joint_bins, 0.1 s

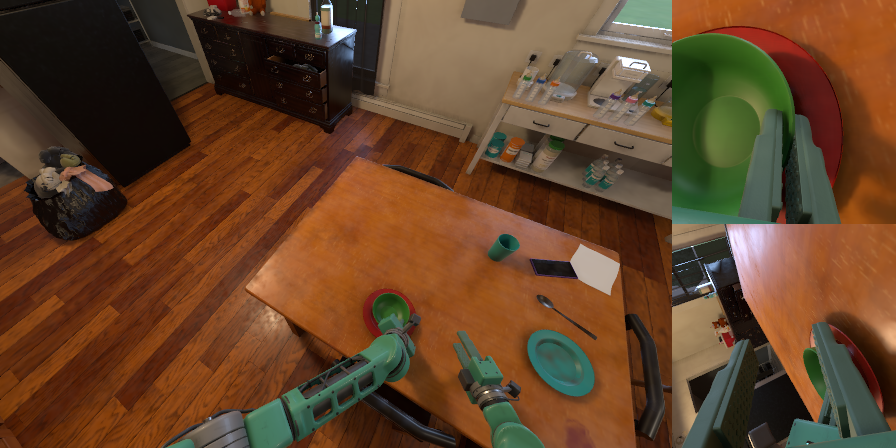R joints 8 -12 24 66 79 -49 23, 580 -170 889, 76 51 -41, -34 -23 -91, 42. L joints -31 15 5 53 141 45 4, 575 -28 788, 66 -6 -75, -41 -86 -30, 6. Torso joints 504. Base. Camera 263 38 1639, 51 31 -80, 52 -86 0

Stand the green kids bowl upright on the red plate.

128 128 128 128 128 128 128 103 129 128 128 128 131 129 125 49 128 128 128 128
